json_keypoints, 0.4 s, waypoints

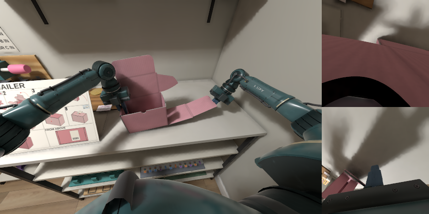R 484 -414 878, 5 47 -88, -57 -71 -41, 0. L 526 51 926, -2 -12 -99, -7 -99 12, 9. Base. Head -15 41. Camera 110 -22 1290, 72 -20 -66, -27 -96 0
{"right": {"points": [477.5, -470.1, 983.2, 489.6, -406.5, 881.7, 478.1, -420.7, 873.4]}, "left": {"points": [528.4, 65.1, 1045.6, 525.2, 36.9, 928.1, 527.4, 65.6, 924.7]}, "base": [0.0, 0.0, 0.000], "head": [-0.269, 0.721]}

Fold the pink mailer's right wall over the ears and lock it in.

{"right": {"points": [475.7, -437.8, 1055.4, 496.8, -352.7, 965.9, 465.2, -408.7, 934.0]}, "left": {"points": [525.4, 42.3, 1045.2, 524.2, 29.4, 925.5, 525.6, 49.8, 925.0]}, "base": [-0.1, 0.0, 0.000], "head": [-0.268, 0.721]}
